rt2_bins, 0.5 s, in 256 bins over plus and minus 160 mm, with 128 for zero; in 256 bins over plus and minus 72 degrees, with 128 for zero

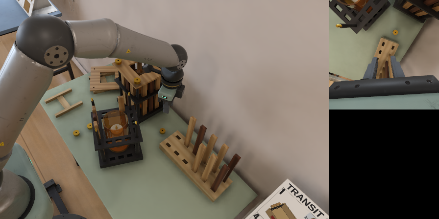R 614 -21 287, 0 0 -100, 87 50 0, 30. Base. Camera 214 -436 985, 42 46 -78, 78 -62 6

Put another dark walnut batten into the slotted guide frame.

0 171 54 117 128 128 93 185 128 128 128
